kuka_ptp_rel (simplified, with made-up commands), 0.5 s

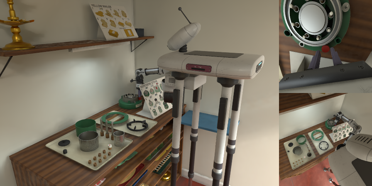R joints 73 107 -102 84 -72 80 -16, 734 -302 967, 0 0 -100, 42 -91 0, 34. Torso joints 664. Base. Camera -401 1225 1613, 57 -76 -31, -80 -59 -2

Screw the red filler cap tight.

PTP_REL {A1 -0.03, A2 -0.22, A3 0.72, A4 -0.27, A5 -0.29, A6 0.67, A7 -6.86}
